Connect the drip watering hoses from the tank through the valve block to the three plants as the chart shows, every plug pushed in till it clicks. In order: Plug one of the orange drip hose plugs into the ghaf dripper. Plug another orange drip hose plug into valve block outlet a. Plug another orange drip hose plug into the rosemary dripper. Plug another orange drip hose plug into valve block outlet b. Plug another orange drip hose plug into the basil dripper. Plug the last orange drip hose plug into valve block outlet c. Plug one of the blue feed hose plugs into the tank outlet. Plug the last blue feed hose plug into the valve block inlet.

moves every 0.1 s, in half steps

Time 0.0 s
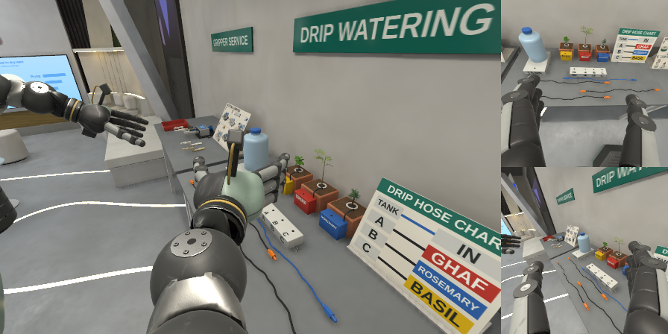C527 R497544342510508599599509489126t500425645i523574647m500574647r477574647e499576206 L421551415579553531537498407126t500576645i523426647m500426647r477426647e301553386

R499498496 L499498496
Ri500503499r500503499
Ri500511495r500511495
Ri500520489r500520489 L499498499
Ri500519489r500519489
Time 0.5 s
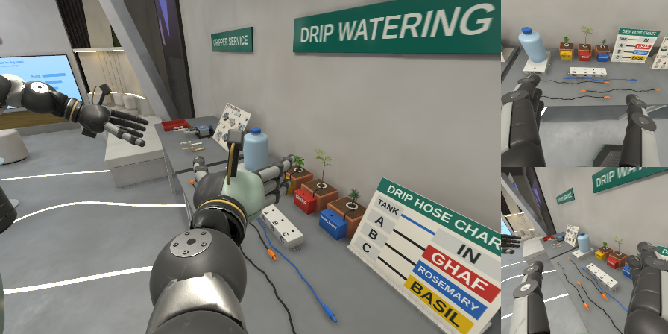C527 R497544342510508599599509489126t500425645i523588640m500574647r477588640e499576206 L421551415579553531537498407126t500576645i523426647m500426647r477426647e301553386

Ri500516489r500516489
Ri500511491r500511491
Ri500507494r500507494
hold
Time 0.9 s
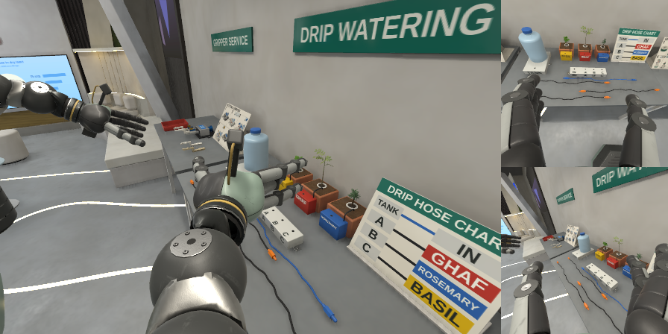C527 R497544342510508599599509489126t500424645i523601630m500574647r477601630e499576206 L421551415579553531537498407126t500576645i523426647m500426647r477426647e301553386

hold
Li500498499r500498499
Li500490495r500490495
Li500486493r500486493
Li500481489r500481489
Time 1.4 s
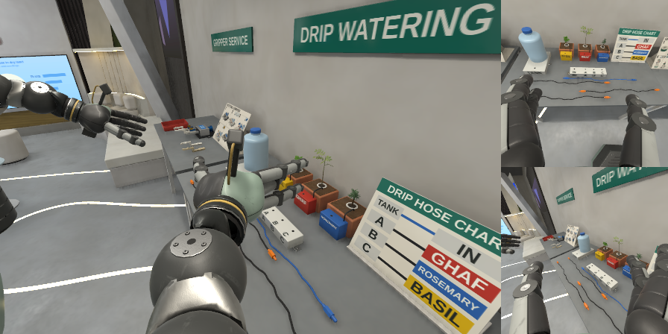C527 R497544342510508599599509489126t500424645i523602629m500574647r477602629e499576206 L421551415579553531537498407126t500576645i523415641m500426647r477415641e301553386

Li500485491r500485491
Li500488492r500488492
Li500491493r500491493
hold
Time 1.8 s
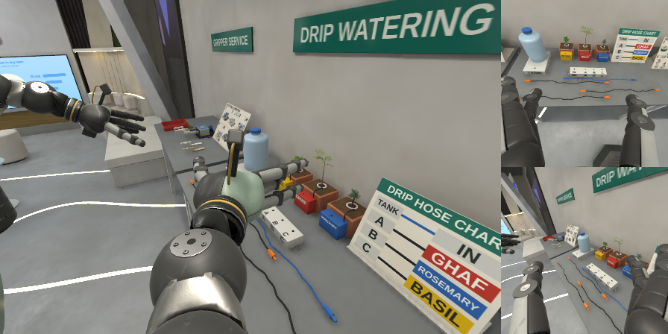C527 R497544342510508599599509489126t500424645i523602629m500574647r477602629e499576206 L421551415579553531537498407126t500576645i523400631m500426647r477400631e301553386

hold
R499502499t500504500m500496500 L499502496t500496500m500504500
R499508499t500507500m500493500 L499506496t500493500m500508500
R499508499t500510500m500491500 L499506496t500490500m500510500
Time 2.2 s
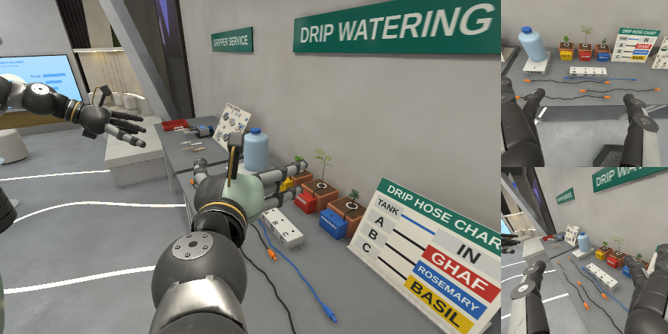C527 R497545342510508599599509489120t500430645i523602629m500568647r477602629e499577206 L421552415579553531537498407120t500570645i523398629m500432647r477398629e301554385

Rt500510500m500490500 Lt500489500m500510500
Rt500509500m500490500 Lt500491500m500510500
R499498496t500508499m500490499 Lt500492500m500510500
Rt500506499m500489499 Lt500494500m500511500
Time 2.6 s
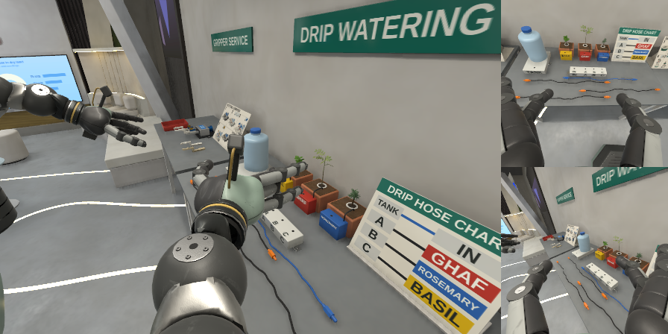C527 R497545342510508599599509489096t500441645i523602629m500555647r477602629e498577205 L421553415579553531537498407097t500560646i523398629m500445647r477398629e301554385

Rt500506500m500489500 Lt500494499m500511500
Rt500507500m500489498 Lt500494499m500511497
R497496494t500508500m500489494 L497496494t500493499m500511492
Rt500509500m500489489 Lt500492500m500511489
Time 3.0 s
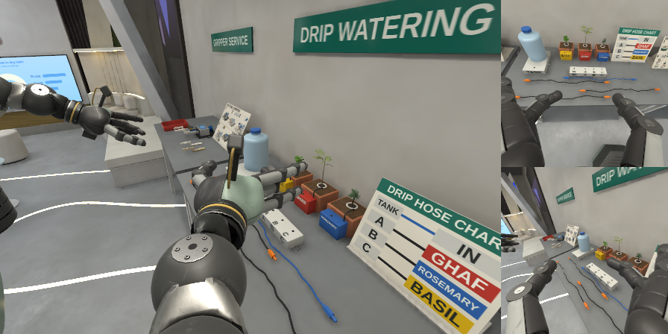C527 R497545342510508599599509489074t500448645i523602629m500540642r477602629e498577205 L421552415579553531537498407074t500553645i523398629m500460642r477398629e301554385

Rt500509498m500490486 Lt500491498m500510487
Rt500509495m500490490 Lt500491495m500510491
Rt500509492m500490495 Lt500491492m500510495
Rt500509490m500490499 Lt500491489m500509498
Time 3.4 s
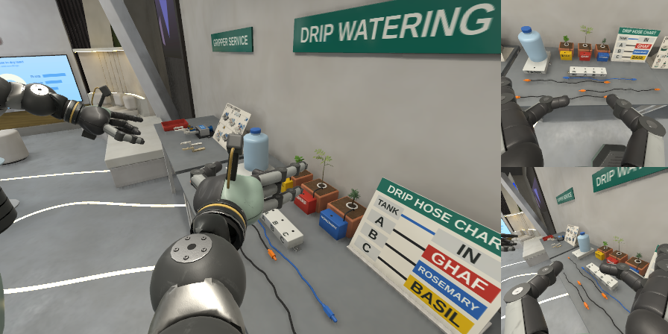C527 R497545342510508599599509489050t500459640i523602629m500527631r477602629e498577205 L421552415579553531537498407050t500541639i523398629m500473631r477398629e301554385

Rt500509488m500495500 Lt500490488m500505500
R499490496t500509491m500496500e500494500 L499490496t500490491m500504500e501492501
R499478496t500508495e500482500 L499478496t500492495e501480501
R499466496t500507498e500468500 L499466499t500493499e501468501
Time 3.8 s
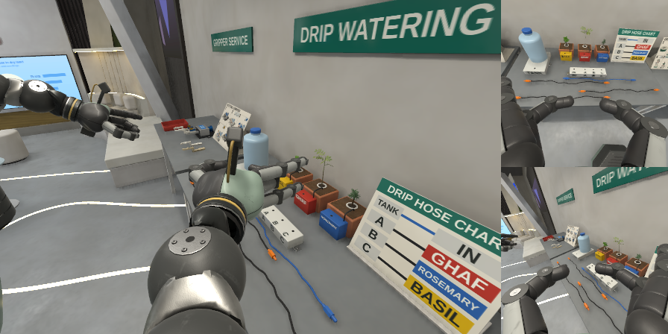C527 R497542342510508599599509489034t500470628i523602629m500522631r477602629e499575205 L421549415579553531537498407034t500529628i523398629m500478631r477398629e301552385

R497456497t500506500e501460501 L499454499t500494501e504460504
R497454497t500505500e503458503 L499452496t500495501m500501500e504458507
R500460497t500505499i500498502m500496498r500498502e501464501 L499460496t500495499i500502502m500504498r500502502e503462503
R500464497t500506498i500496504m500492496r500496504e500468500 L497466497t500494498i500506505m500508497r500506505e501466501
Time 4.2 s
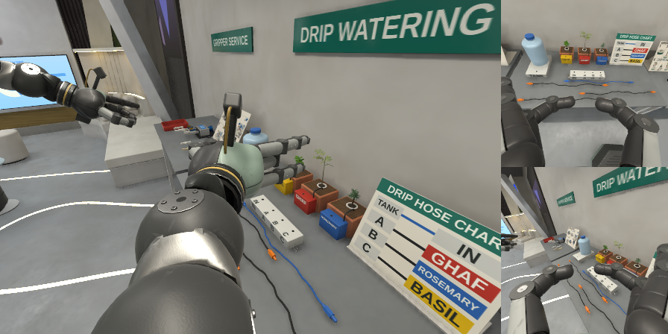C527 R497533342510508599599509489026t500476628i523601630m500520630r477601630e499566206 L421540415579553531537498407025t500524628i523398630m500480630r477398630e301544386

R499464496t500500501i500501500m500501500r500501500e499466499 L497462497t500501500i500499499m500499500r500499499e501464501
R497460497t500499501e499462499 L499458496t500501501i500498498r500498498e501458501
R497454497e500458500 L499456496m500495502e501454501
R499452496i500502498m500502501r500502498e500456500 L499454499e501454501
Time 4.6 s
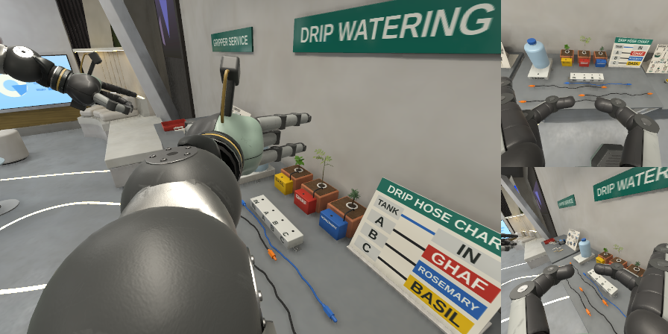C527 R497524342510508599599509489027t500476629i523601631m500521630r477601631e499558206 L421531415579553531537498407027t500524629i523398629m500479630r477398629e301535386

R499454496e500456500 L499454499e501454501
R499458496e500460500 L499456496e501458501
R497458497e500460500 L499458496e501460501
R499458499e500460500 L499458496e501458501
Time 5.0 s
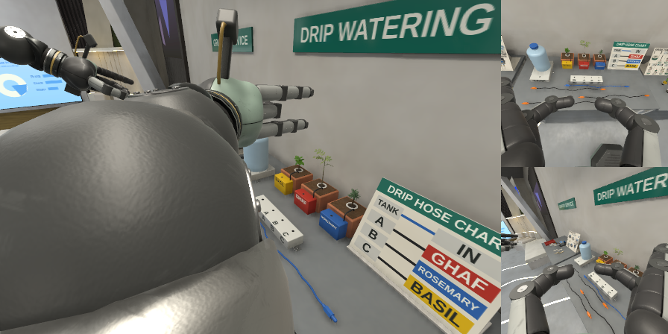C527 R497515342510508599599509489027t500476629i523601631m500522630r477601631e499548206 L421522415579553531537498407028t500524629i523398629m500478631r477398629e301526386

R499456499e500458500 L499456496e501456501
R499456496e499458499 L497456497e500456500
R499456496e499458499 L499456499e500456500
R499460496e499460499 L500458497e500456500
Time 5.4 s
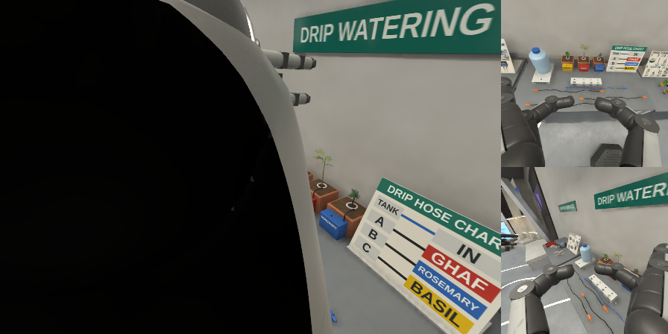C527 R497505342510508599599509489027t500476629i523601631m500522630r477601631e499539206 L421513415579553531537498407028t500524629i523398629m500478631r477398629e301516385

R499468496e497468497 L499468496e499462499
R499482496e497482497 L499480496e500480497
hold
hold
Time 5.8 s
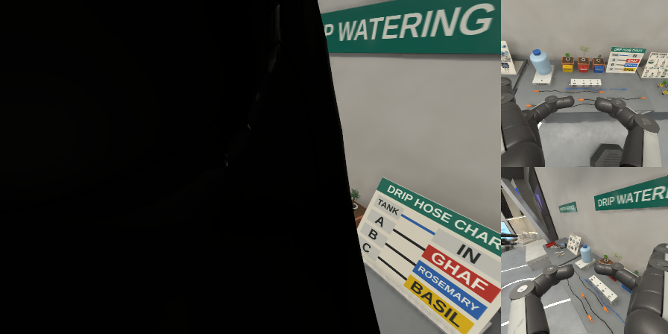C527 R497503342510508599599509489027t500476629i523601631m500522630r477601631e498534205 L421510415579552531537498407028t500524629i523398629m500478631r477398629e301511385

hold
hold
L497498497
B501501500
B503505501
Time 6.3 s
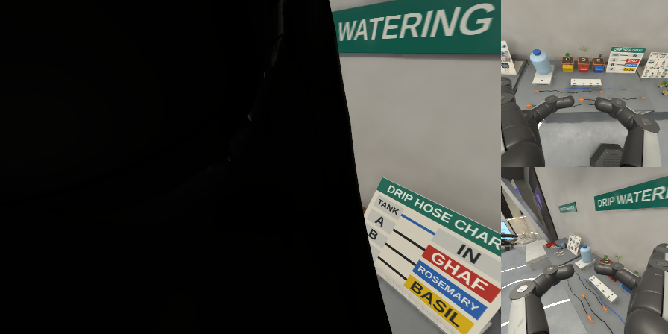C527 R497502342510508599599509489027t500476629i523601631m500522630r477601631e498534205 L421510415579553531537498407028t500524629i523398629m500478631r477398629e301511385

B508512501
B513519502
B517526503
B521533504
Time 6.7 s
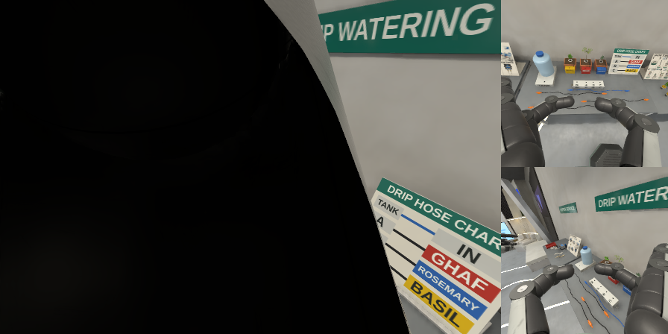C527 R499502350509508599599509490027t500476629i523601631m500522630r477601631e501534215 L422509423579552531538498407028t500524629i523398629m500478631r477398629e302511394

B525539504
B528543505
B531548506
B533551506
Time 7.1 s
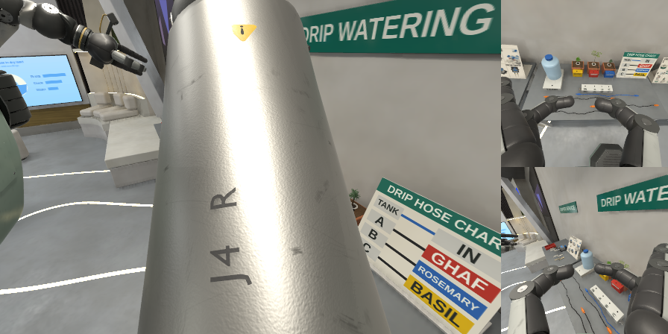C527 R502502375508508599599509491027t500476629i523601631m500522630r477601631e506534238 L424510446579553532539498408028t500524629i523398629m500478631r477398629e305511414

B536556506
B537557506
B538559507
B538559507
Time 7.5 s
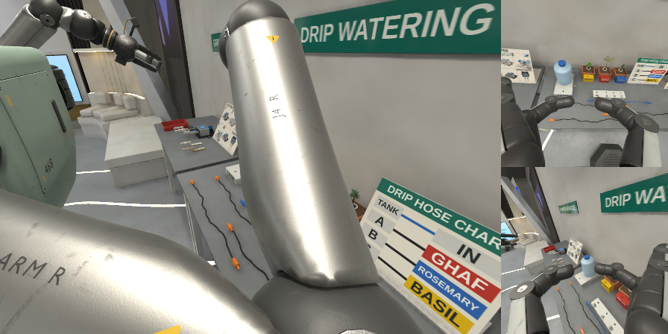C527 R506502406506508599599509493027t500476629i523601631m500522630r477601631e512534270 L426510476578553534541498409028t500524629i523398629m500478631r477398629e308511442

B538559507
B538559507
B535555506
L498496493 B534552506
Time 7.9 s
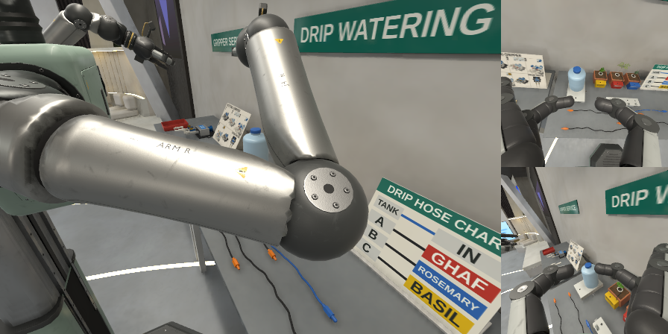C527 R509503439504508600599509495027t500476629i523601631m500522630r477601631e518534302 L428510507577553535543498410028t500524629i523398629m500478631r477398629e310511469

B532549506
B529545505
B526540504
B522533504
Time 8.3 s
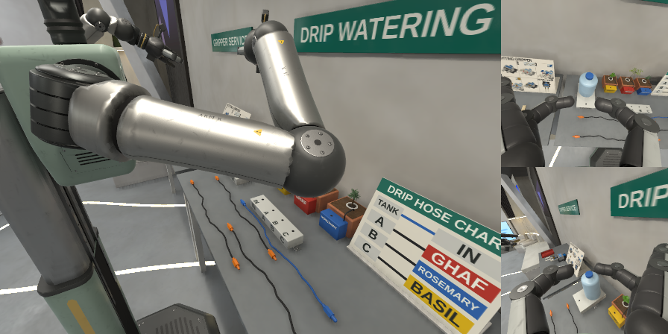C527 R511503464503508600600509497027t500476629i523601631m500522630r477601631e522534327 L429510531577553536544498410028t500524629i523398629m500478631r477398629e312511491

B518527504
B513521503
B509514501
hold
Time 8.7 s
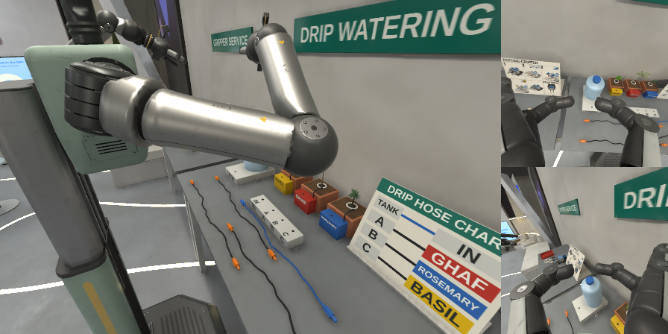C527 R511503476502508600600509498027t500476629i523601631m500522630r477601631e524534339 L429510542577553537545498411028t500524629i523398629m500478631r477398629e312511502

hold
hold
hold
hold
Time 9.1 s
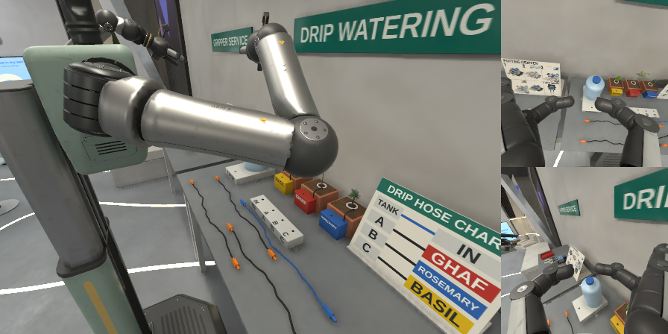C527 R512502475502508600600509498027t500476629i523601631m500522630r477601631e524534339 L429509541577552537545498411028t500524629i523398629m500478631r477398629e313511502

hold
hold
hold
hold
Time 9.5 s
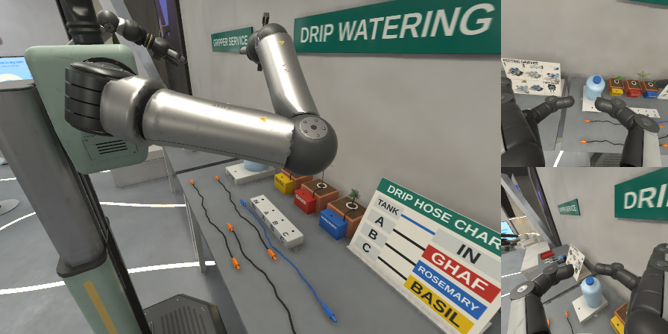C527 R512503476502508600600509498027t500476629i523601631m500522630r477601631e525534340 L429510543577553537545498411028t500524629i523398629m500478631r477398629e313511502

hold
R506514494500504511500
R511532494499508527500
R518552493499512541500
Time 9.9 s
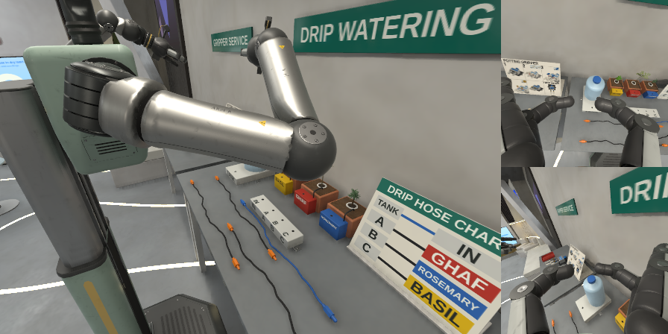C527 R513506475504509600598519495027t500476629i523601631m500522630r477601631e524537339 L429510542577553537545498411028t500524629i523398629m500478631r477398629e313511502

R521564490499516550500
R522576486499520558500
R522582483501522562500
R524586481501526562500
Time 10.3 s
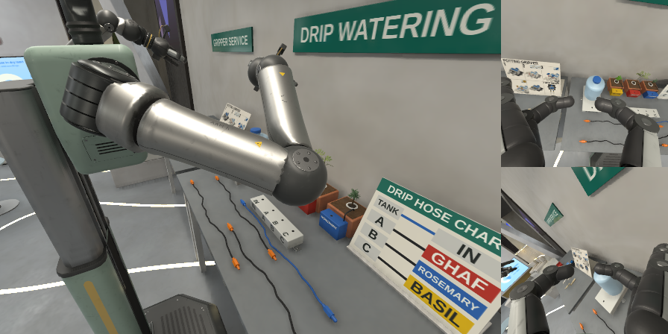C527 R518522473513512598580557482027t500476629i523601631m500522630r477601631e520547335 L429510542577553537545498411028t500524629i523398629m500478631r477398629e313511502

R521584481501528562500
R520584480501528562500
R520584480502530561500
R518584479504534559500
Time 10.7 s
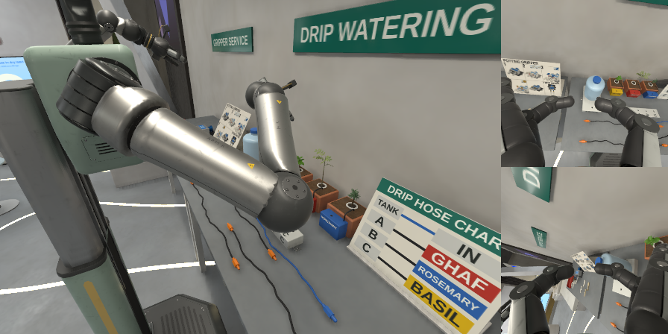C527 R523541469526521594540586470027t500476629i523601631m500522630r477601631e514557331 L429510542577553537545498411028t500524629i523398629m500478631r477398629e313511502

R515580479504534557500
R515578476505536555500
R512576473505538555500
R509576470505540555500
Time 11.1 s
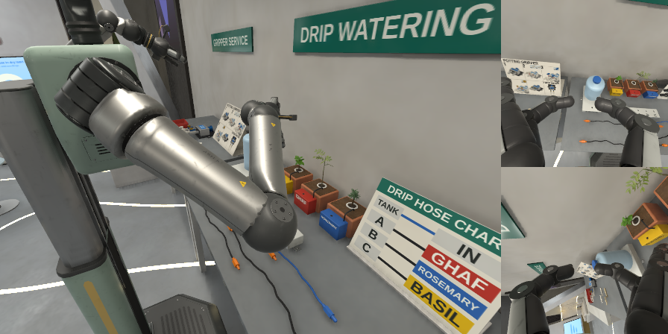C527 R527559465540531586492595469027t500476629i523601631m500522630r477601631e508566329 L429510542577553537545498411028t500524629i523398629m500478631r477398629e313511502

R509574470506542554500
R507572467506544551500
R504570465508544549500
R501568462509546548500
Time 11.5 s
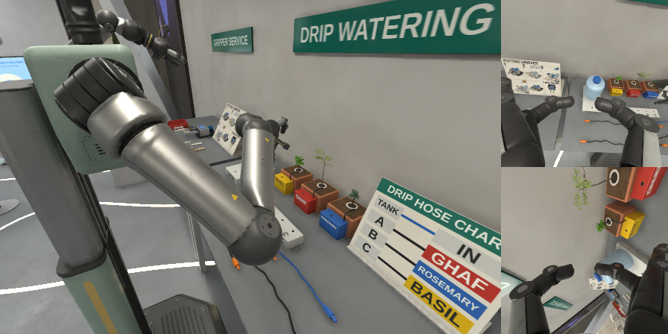C527 R529575458551545574448584485027t500476629i523601631m500522630r477601631e502573330 L429510542577553537545498411028t500524629i523398629m500478631r477398629e313511502

R498566462508548547500
R497564458508550547500
R495560456509550545500
R491560452509552545500
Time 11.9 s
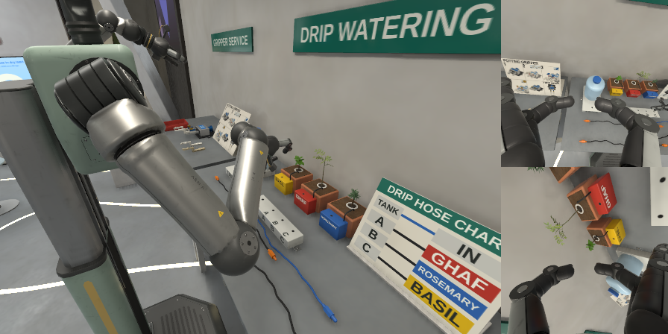C527 R529589449556559558422561514027t500476629i523601631m500522630r477601631e490585334 L429510542577553537545498411028t500524629i523398629m500478631r477398629e313511502

R488558449508552544500
R485558446506554542500
R482556444508554541500
R479554441509556539500
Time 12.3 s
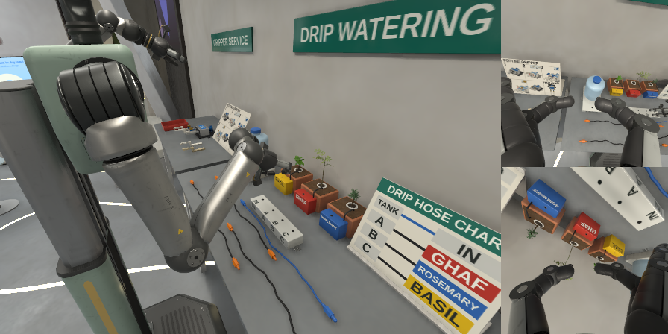C527 R526602438554574541419532549027t500476629i523601631m500522630r477601631e460601351 L429510542577553537545498411028t500524629i523398629m500478631r477398629e313511502

R479552438508558538500
R481548437508558535500
R479546438508560535500
R478542440508560532500
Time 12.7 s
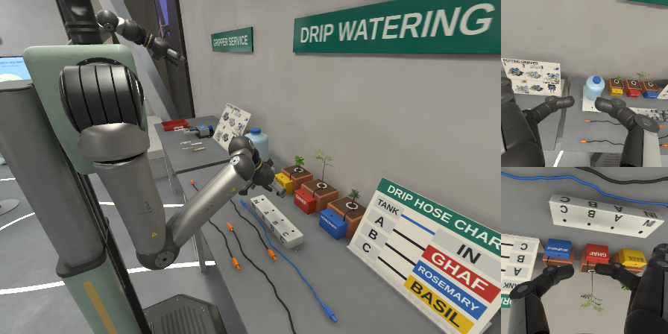C527 R522614424546586524443507582027t500476629i523601631m500522630r477601631e443603355 L429510542577553537545498411028t500524629i523398629m500478631r477398629e313511503

R474544438509560531500
R474544435509560531500
R472542434508562530500
R472540434507562527500
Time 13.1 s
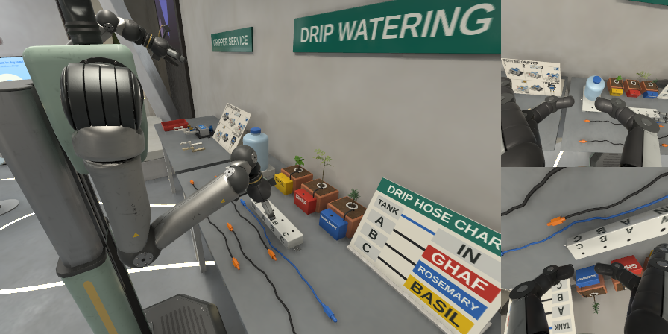C527 R516624411532594513485492599027t500476629i523601631m500522630r477601631e432603356 L429510542577553537545498411028t500524629i523398629m500478631r477398629e313511503

R474540435506562525500
R474540435505562524500
R472540434505564521500
R471538433505566521500
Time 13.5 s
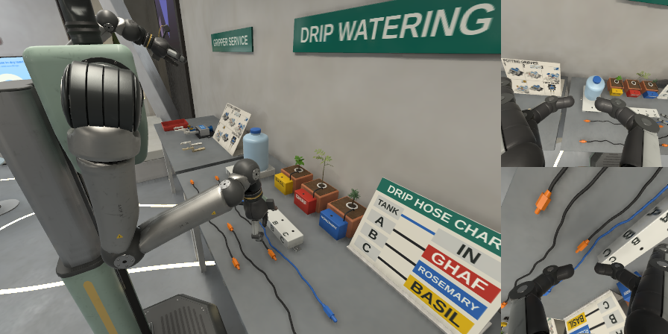C527 R509633397519598505534489593027t500476629i523601631m500522630r477601631e424602354 L429510542577553537545498411028t500524629i523398629m500478631r477398629e313511503

R471536433505564518500
R468538430502564518500
R468534433500562517500
R471530441500556514500
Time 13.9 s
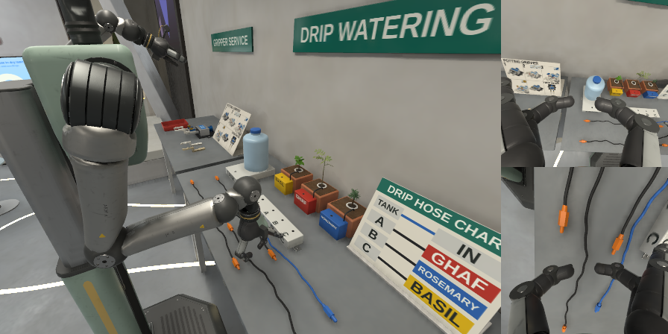C527 R502641382506600502575494566027t500476629i523601631m500522630r477601631e415600354 L429510542577553537545498411028t500524629i523398629m500478631r477398629e313511503

R474524449499546510500
R481518462499534507500
R487512473499524504500
R494506486
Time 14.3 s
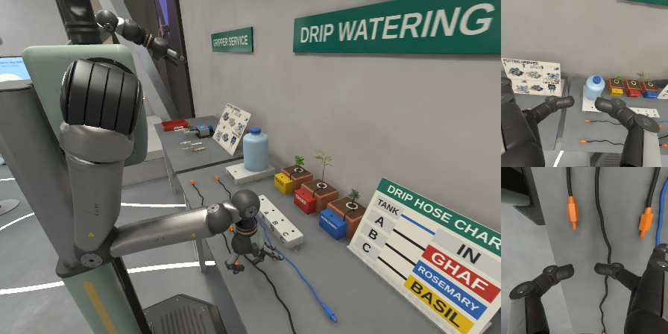C527 R498645374500600501590499543027t500476629i523601631m500522630r477601631e411598353 L429510542577552537545498411028t500524629i523398629m500478631r477398629e313511503

R498500493499502501500
hold
R501500499500500500500
R501502501
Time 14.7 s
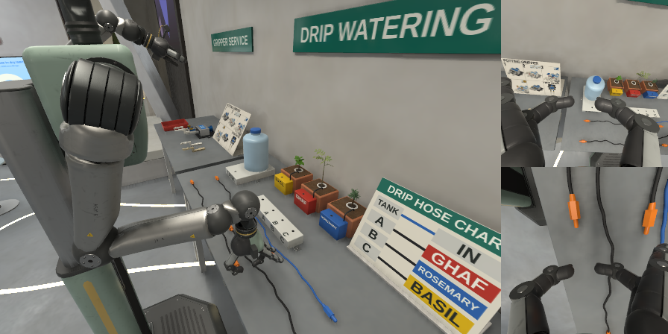C527 R497645373500600500591500542027t500476629i523601631m500522630r477601631e411598353 L429510542577553537545498411028t500524629i523398629m500478631r477398629e313511503

R500504511499500504500
R500508523496500507500
R502514538495500511500
R504518548493500516500
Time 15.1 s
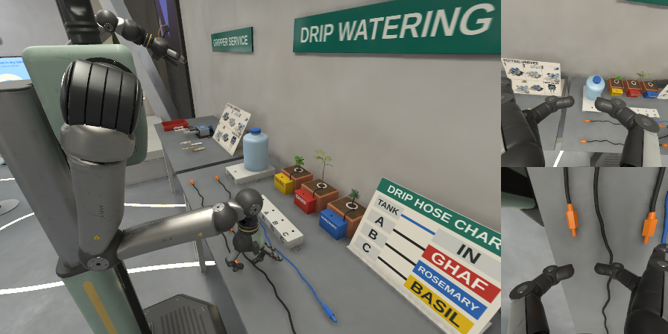C527 R497647379495600497591506542027t500476629i523601631m500522630r477601631e416600352 L429510542577552537545498411028t500524629i523398629m500478631r477398629e313511503

R504518548493500516500
R503520540495500511500
R500518528497500509500
R500514517
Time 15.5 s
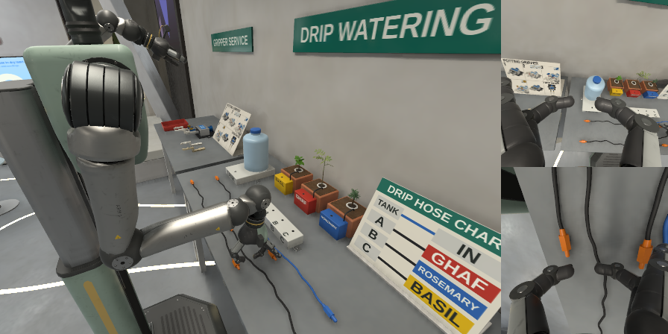C527 R498651387485599493590516541027t500476629i523601631m500522630r477601631e425602354 L429510542577553537545498411028t500524629i523398629m500478631r477398629e313511503

R499508507500500503500
hold
hold
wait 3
R500500500
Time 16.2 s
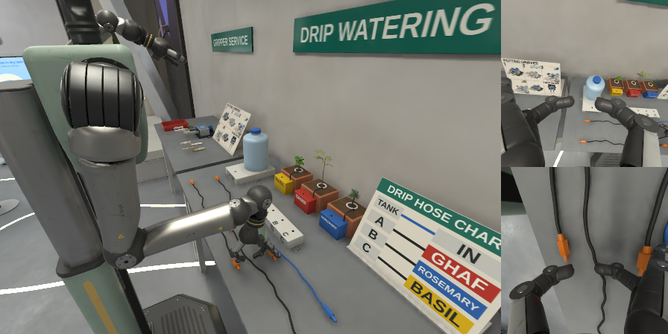C527 R498653389484598493589517541027t500476629i523601631m500522630r477601631e426602355 L429510542577553537545498411028t500524629i523398629m500478631r477398629e313511503

hold
R501500499
R501500499
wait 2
R500502497
